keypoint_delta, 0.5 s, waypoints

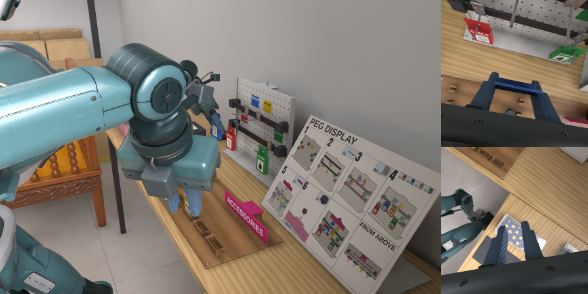R -50 266 423, 10 91 40, 96 1 -28, 22. L -14 397 1118, 44 87 22, 46 -1 -89, 49. Base. Camera 574, 0 39 92, 100 0 0

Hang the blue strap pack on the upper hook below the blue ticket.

R500500501 L534504542498500503503500496 B500500500
